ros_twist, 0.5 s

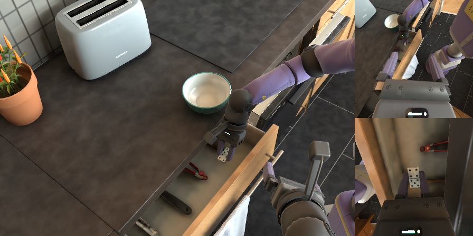R 354 -209 845, 26 28 -92, 71 -70 -1, 23. L 295 69 1180, -16 -84 -52, -89 35 -28, 68. Camera 477 398 1792, 0 -62 -78, -99 10 -8

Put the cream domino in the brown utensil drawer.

right_twist: {linear: {x: -0.001, y: 0.001, z: -0.143}, angular: {x: -0.01, y: 0.00, z: 0.00}}
right_gripper: {position: 0.000}
left_twist: {linear: {x: 0.000, y: 0.001, z: 0.000}, angular: {x: 0.00, y: 0.00, z: 0.00}}
left_gripper: {position: 0.068}
